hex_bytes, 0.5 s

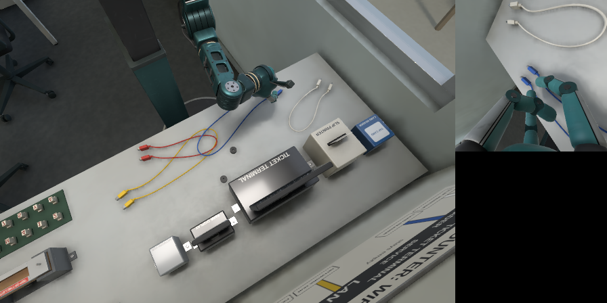R 120 715 519, 43 82 38, -61 58 -55, 27, tips 0 30 107, 15 9 153, -15 9 153. Base. Camera 798, -4 93 37, 100 5 0

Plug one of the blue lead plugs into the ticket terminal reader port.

80789E8FE7E97E57EFD1E800800800800800800800800800800800800
